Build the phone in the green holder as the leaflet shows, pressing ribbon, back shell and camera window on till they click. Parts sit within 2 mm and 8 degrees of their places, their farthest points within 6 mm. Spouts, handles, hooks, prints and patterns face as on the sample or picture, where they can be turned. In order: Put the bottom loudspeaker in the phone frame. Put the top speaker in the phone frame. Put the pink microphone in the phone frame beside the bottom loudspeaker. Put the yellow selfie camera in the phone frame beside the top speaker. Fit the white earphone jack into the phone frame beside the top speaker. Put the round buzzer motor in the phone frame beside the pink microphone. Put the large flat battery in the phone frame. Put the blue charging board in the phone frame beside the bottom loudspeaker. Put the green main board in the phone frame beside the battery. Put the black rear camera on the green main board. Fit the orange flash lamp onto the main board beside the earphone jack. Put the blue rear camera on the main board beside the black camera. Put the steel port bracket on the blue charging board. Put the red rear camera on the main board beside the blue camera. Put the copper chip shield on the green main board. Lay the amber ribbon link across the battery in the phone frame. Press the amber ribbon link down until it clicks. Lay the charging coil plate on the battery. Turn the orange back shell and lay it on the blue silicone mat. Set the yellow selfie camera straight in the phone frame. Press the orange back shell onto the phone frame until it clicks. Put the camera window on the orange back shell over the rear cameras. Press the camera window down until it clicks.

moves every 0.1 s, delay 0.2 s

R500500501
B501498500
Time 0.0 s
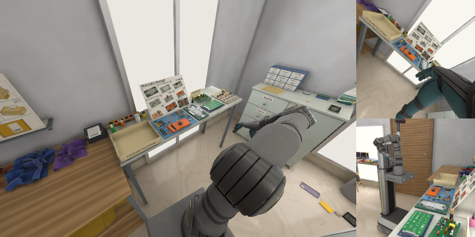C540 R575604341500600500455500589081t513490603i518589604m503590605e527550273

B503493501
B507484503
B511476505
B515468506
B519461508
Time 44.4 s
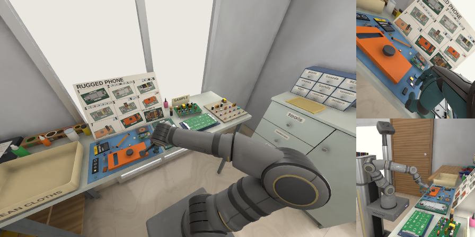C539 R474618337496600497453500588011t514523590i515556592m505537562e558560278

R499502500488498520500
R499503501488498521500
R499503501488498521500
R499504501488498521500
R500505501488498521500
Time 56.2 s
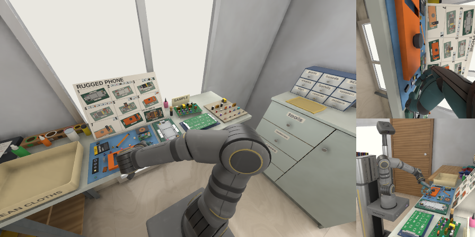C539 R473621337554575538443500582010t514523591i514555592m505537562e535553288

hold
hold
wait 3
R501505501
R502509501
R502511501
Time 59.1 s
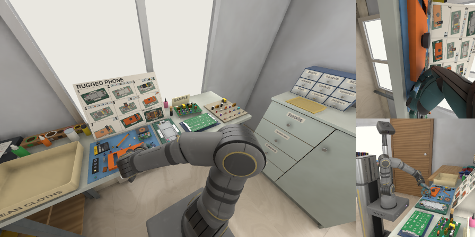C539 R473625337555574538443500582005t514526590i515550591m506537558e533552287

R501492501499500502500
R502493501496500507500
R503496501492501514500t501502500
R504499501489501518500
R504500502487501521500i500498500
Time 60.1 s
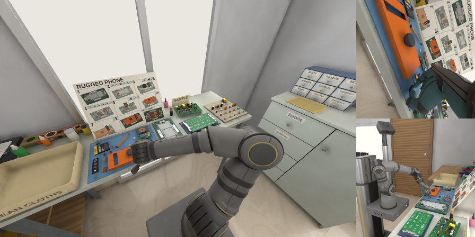C539 R474623336532592523445498583004t515526590i515550592m506537557e551561296

R504501501487501522500
R504501501487501522500
R504501501487502521500
R504500501486502522500
R504501501486502521500
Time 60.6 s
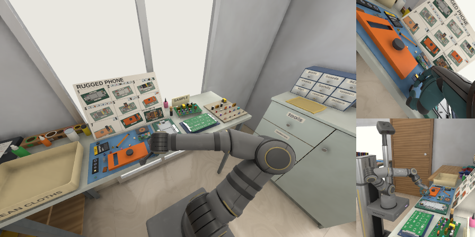C539 R474623336504600506447497585004t515527590i516550592m506537557e566572298

R504501501486501522500
R503501501487501522500
R503501501487501522500
R503501501487502522500
R503501501487502522500
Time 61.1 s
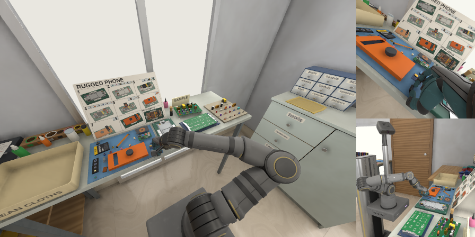C539 R475624335472595486450498586004t515527590i516550592m506537557e579589297

R503501501487502522500
R504502501487501521500
R503502501487501520500
R502501500491501515500
hold
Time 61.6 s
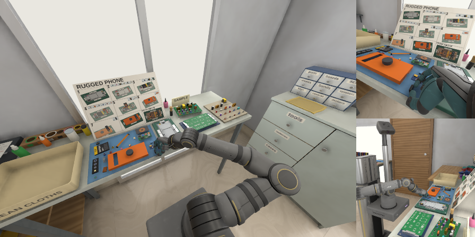C539 R475624335448581473452499588004t515527590i516550592m506537557e585601294

hold
hold
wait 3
R500502501
R500505501
R500506501
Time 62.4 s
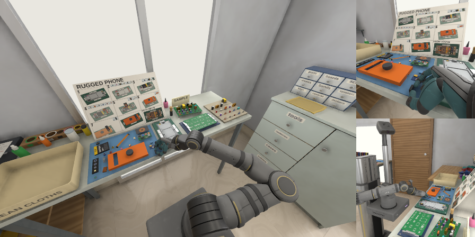C539 R475623335437571467453500588004t515527590i516550592m506537557e586609292

R500505501
hold
Rt500502500i500497498
R500501500
hold
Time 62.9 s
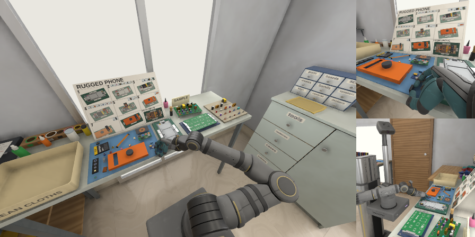C539 R476625335437571467453500588004t515527590i516550592m506537557e587609292

hold
Rt500501500
Ri500499500
Rt500499500i500501500
Rt500498500
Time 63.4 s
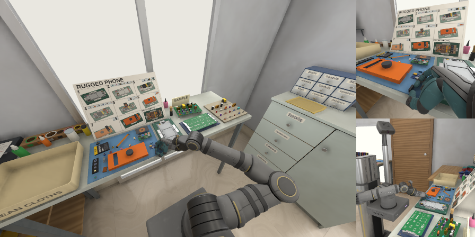C539 R476625335437571467453499588004t515527591i515549592m506537557e587609291

Rt500497500i500503500
Rt499496500i499503500
Rt499494500i499507500m500500501
Rt499494501i499508501m500500503
Ri499508501m500500504
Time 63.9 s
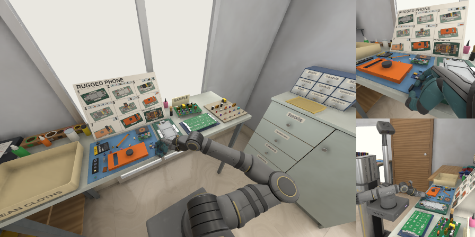C539 R476625335437571467453500588007t515524590i515551591m506537557e587609291

Rt499500500i499506501
Ri499505501
Rt500502499m500500501
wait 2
R499499501500500497500i499501501
R498498501502500494500t500502500i500498500m500500499e498489505
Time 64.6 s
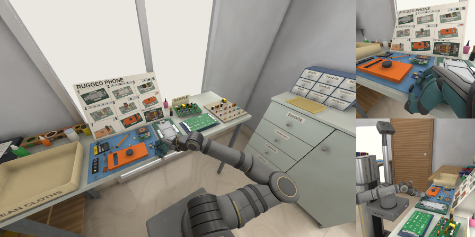C539 R476625335437571467453499588013t514521590i514558591m506536562e587609291

R498497501505501488500m500500498
R498496500508501483500m500500497
R498495499510502479500t500502500
R497495499510502477500t500500501m500500502
R496495499510502476500t500501500i500498500m500500502
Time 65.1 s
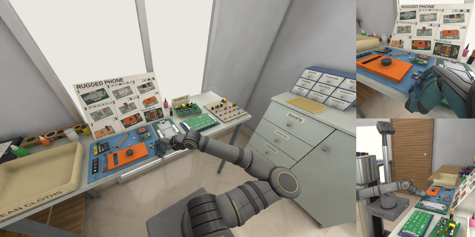C539 R476625335447580472454500589011t514523590i514556591m506537560e585603293

R496496499511502476500m499500500
R497496499511502476500t500499500i500500501m500500501
R497496499511502476500t500499500e471459506
R497496499511502476500m500500502
R497496500511502476500
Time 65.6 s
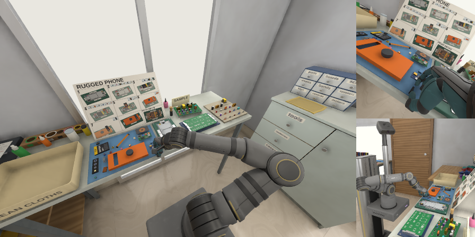C539 R475624335475596486457502590010t514524590i514555591m505536561e577584295

R497496500511502476500
R497497499511502476500
R497497499511502476500
R497498499511502476500
R497498500510502476500
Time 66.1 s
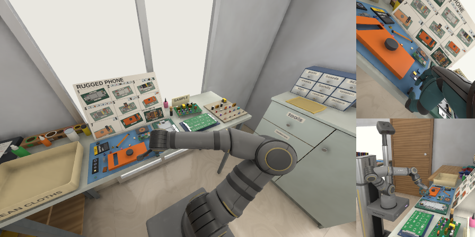C539 R475622335507600501460502592010t514523590i514556592m505536562e564569296

R497498500510502477500
R498499500509502479500
R499499500508502483500
R500499501505501489500
R500499501503500494500
